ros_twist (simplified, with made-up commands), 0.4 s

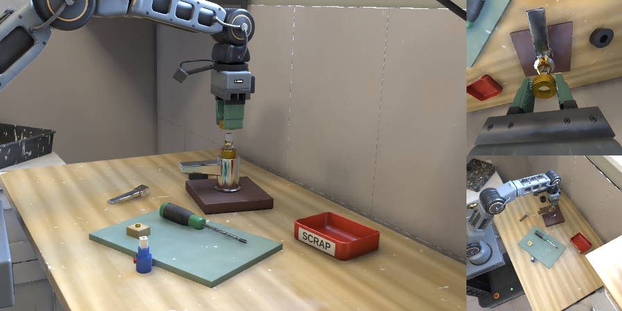R 618 91 1019, 0 0 -100, 7 100 0, 38. Camera 154 -977 1244, 39 89 -25, 92 -40 2

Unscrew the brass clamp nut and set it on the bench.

twist: {linear: {x: -0.002, y: -0.019, z: 0.001}, angular: {x: 0.00, y: 0.00, z: -0.15}}
gripper: {position: 0.030}
